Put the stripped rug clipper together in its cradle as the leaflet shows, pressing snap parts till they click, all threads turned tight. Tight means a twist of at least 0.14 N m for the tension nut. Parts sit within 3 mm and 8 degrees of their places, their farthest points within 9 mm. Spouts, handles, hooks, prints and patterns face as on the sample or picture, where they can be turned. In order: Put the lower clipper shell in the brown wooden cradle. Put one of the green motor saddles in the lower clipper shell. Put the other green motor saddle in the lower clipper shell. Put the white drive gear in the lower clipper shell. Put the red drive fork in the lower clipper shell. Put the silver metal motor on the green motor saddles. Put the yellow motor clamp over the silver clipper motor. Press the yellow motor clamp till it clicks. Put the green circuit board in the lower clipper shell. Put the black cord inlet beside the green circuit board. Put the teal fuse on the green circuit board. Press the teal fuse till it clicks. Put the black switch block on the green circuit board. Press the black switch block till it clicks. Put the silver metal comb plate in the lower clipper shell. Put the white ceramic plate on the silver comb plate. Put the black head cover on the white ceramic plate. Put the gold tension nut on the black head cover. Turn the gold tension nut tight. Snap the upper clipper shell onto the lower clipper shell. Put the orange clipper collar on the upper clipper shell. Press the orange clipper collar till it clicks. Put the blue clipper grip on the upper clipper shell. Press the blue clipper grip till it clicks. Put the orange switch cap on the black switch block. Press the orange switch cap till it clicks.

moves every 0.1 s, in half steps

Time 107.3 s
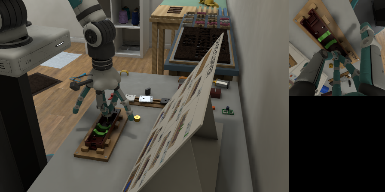C530 R471623442500600501522499597007t500489646i592470644m506509646r492510646l411471645e418479473

hold
hold
hold
R498502500
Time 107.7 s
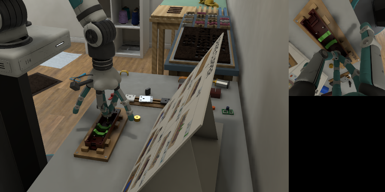C530 R471623442500600500522500597007t500489646i592470644m506509646r492510646l411471645e418479473

R498508500
R498512500
R498512500
R498514502
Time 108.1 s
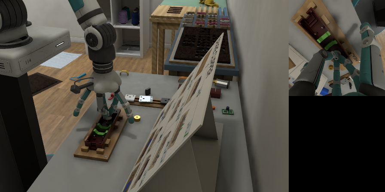C530 R471626442500600500522500597007t500489646i592470644m506509646r492510646l411471645e420480472

R498516502
R498518500i501500499m494495496r507492494
R498518498
R496512500
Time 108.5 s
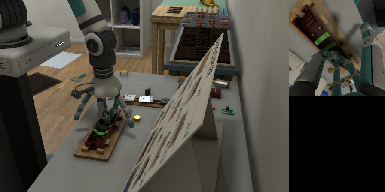C530 R471630442500600500522500597007t500489646i593470644m506509646r492510646l411471645e423482471

R498504500i498501501r507491494
R498500500
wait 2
Rt500505497m497497498r503495497
Rt500501500i501500500m500499500r500499500
